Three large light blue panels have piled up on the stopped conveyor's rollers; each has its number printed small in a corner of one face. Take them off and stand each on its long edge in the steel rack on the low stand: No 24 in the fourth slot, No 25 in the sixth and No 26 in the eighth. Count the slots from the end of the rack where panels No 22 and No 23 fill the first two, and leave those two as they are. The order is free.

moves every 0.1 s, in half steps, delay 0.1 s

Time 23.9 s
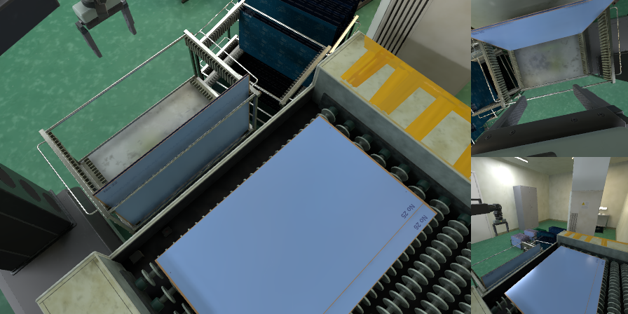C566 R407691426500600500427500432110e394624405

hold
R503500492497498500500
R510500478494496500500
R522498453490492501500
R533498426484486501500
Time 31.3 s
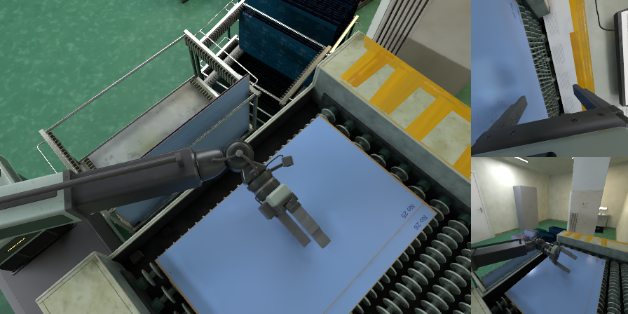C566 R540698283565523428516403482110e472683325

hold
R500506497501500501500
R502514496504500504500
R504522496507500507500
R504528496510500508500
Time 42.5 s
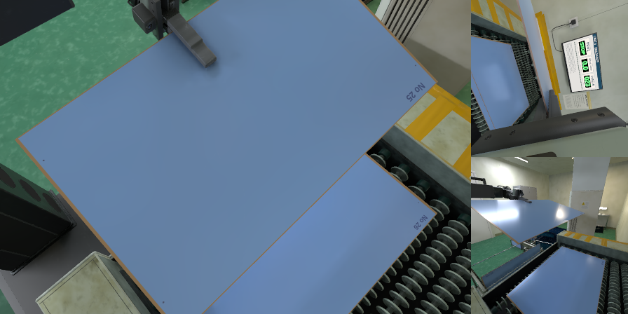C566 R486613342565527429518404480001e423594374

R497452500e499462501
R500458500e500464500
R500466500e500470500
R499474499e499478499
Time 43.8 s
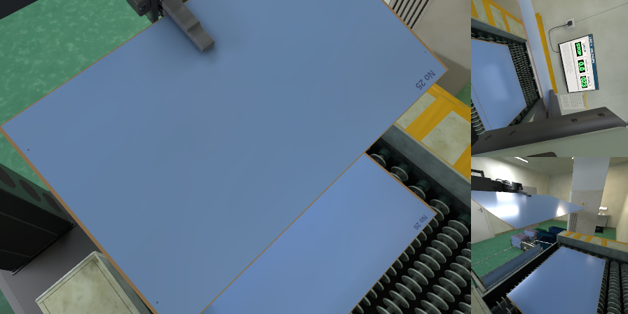C566 R486604342565527429518404480001e423586374

R497500503500500500500e501488499
R493514504504500504500e501488499
R490528507510500508500e503490497
R488542511514500512500e504490496
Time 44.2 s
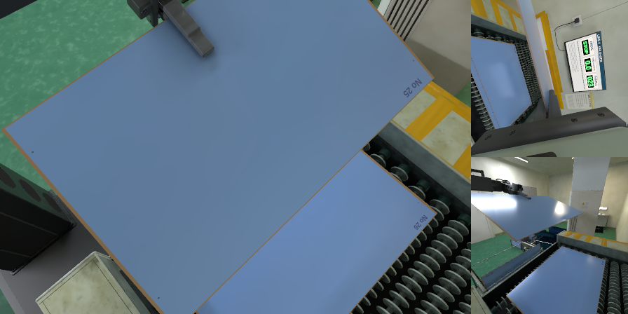C566 R485609343563536431524407474001e423585374

R485548516516500515500e506492497
R479550522518500516500e506492497
R475550526519500515500e504492496
R472548528519500515500e504494496
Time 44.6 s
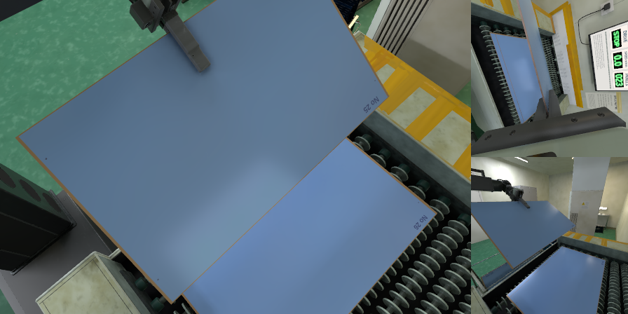C566 R481624347556557440539418458001e424585372

R470546533519500518500e507494496
R467544535519500518500e509494498
R466540537519500518500e507494496
R464536538519500518500e509496495
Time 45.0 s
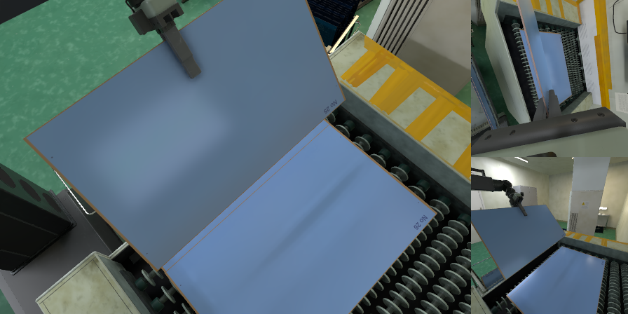C566 R475636355544577453552436444001e426585371

R463534539519502518500e510496493
R466532537520502517500e512498489
R467528535522500518500e515498484
R470522533520500519500
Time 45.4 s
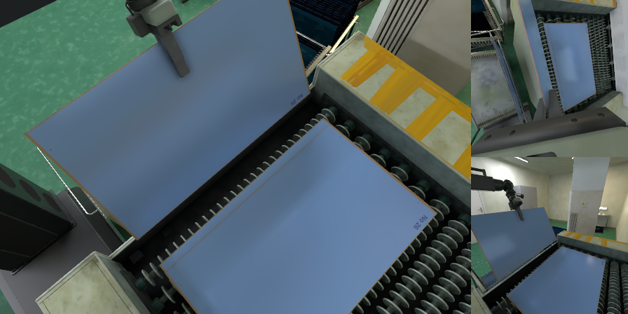C566 R467646363529591469561458433001e428585369

R470518533520500519500
R472514531522500518500
R472510528522500518500
R473506524518500516500
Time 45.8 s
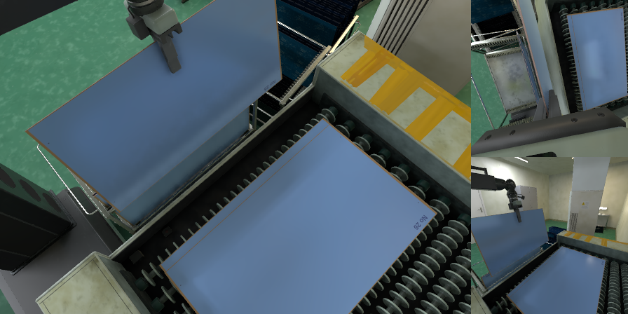C566 R461650370512599488566483427001e432584365

R481502520514500512500
R488498514510500508500
R491498508504500504500
hold
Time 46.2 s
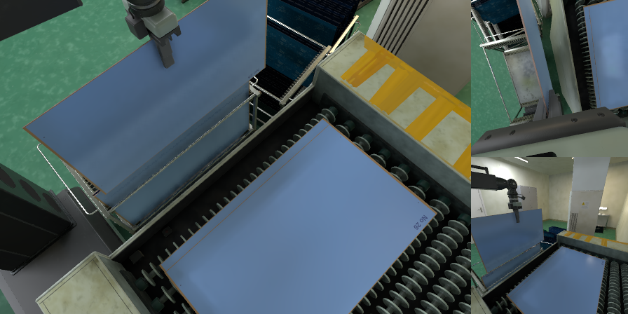C566 R457651374502600498568497427001e434584362

R499500501501500501500
R499500499504500502500
hold
hold
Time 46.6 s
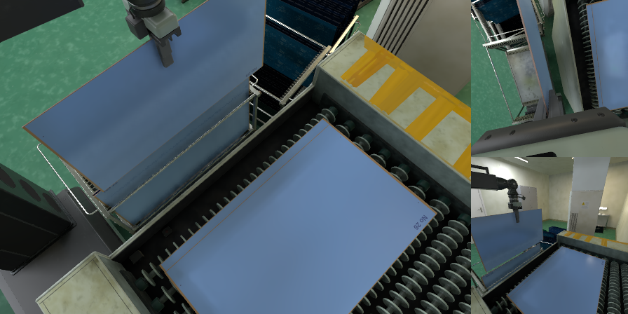C566 R457651375501600500568499426001e435584362

R491500505499500501505
R483500508
R468498516501500501500
R455498522
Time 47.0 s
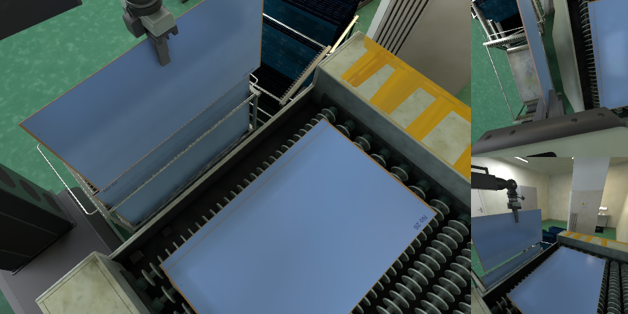C566 R454651376500600499568499426002e434584363

R445500526500500503500
R445500529
R453500529497500503500
R463498528497498503500
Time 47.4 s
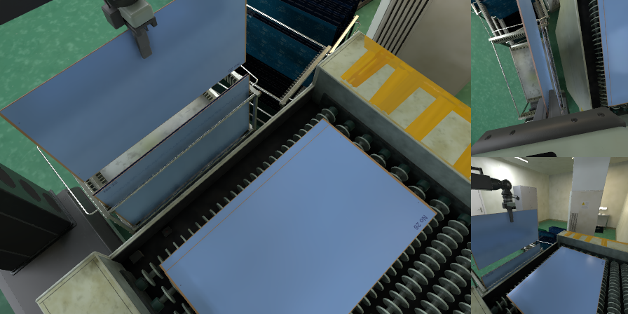C566 R443651382499600499567500426002e425584367

R476498527498498504500
R486498526
R492500518499500501500
R494498511
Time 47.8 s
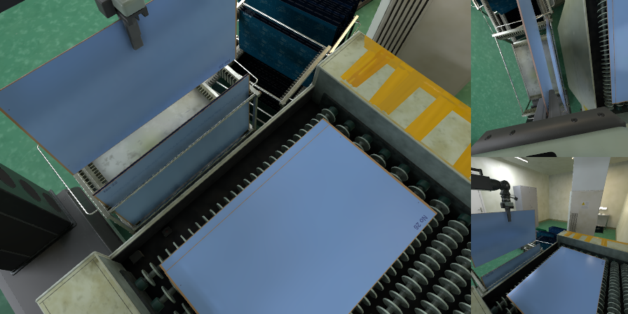C566 R438651388497600497568500426002e422584373

R497498506
hold
hold
hold
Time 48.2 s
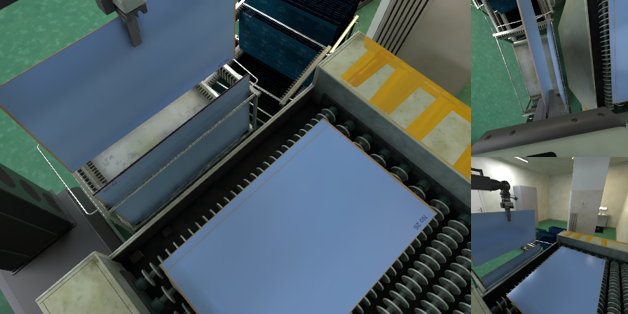C566 R438651389496600496568500427002e421584375

hold
R500504500e503510500
R500514500e503520500
R499528499e501530499
R499542499e500538497
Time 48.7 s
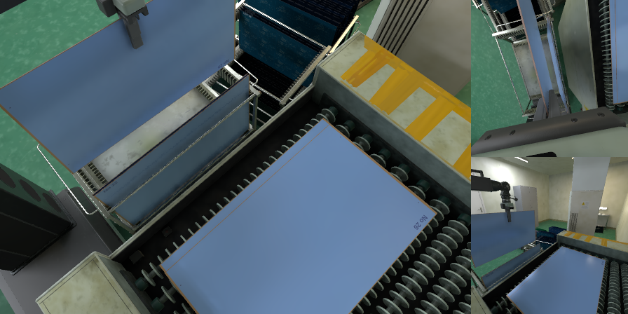C566 R438653389496600496568500427002e421585375

R500552500e501544499
R500552500e501544499
R499552499e501544499
R499552499e501544499
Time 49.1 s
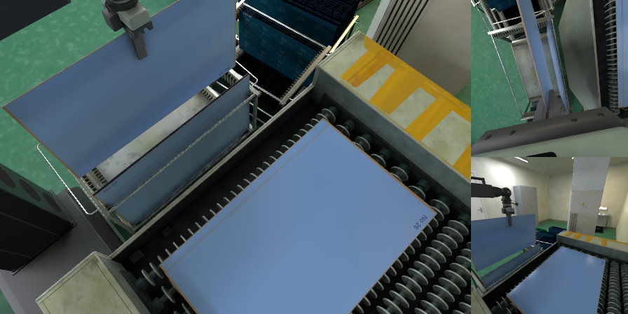C566 R438663389496600496568500427002e421595375

R500550500e501542499
R500550500e501544499
R499550499e501544499
R499546499e501544499
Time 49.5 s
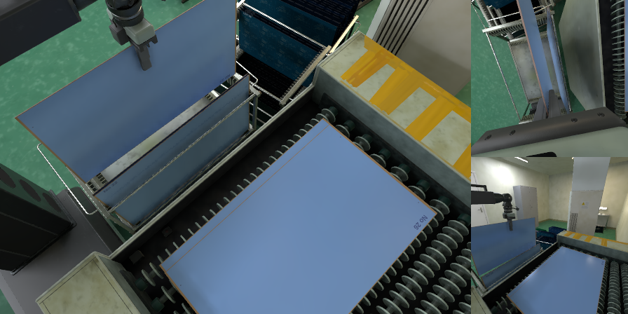C566 R438673389496600496568500427002e421605375

R500536500e503542500
R500518500e503524500
Re500510500
hold
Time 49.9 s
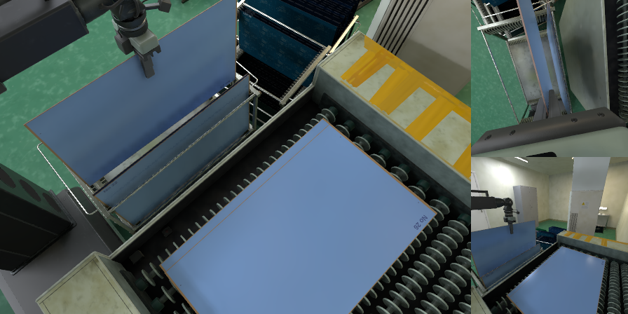C566 R438679389496600496568500427002e422612375

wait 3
R499500499
hold
R500502500e503508500
R500504500e503510500
R500506500e503512500
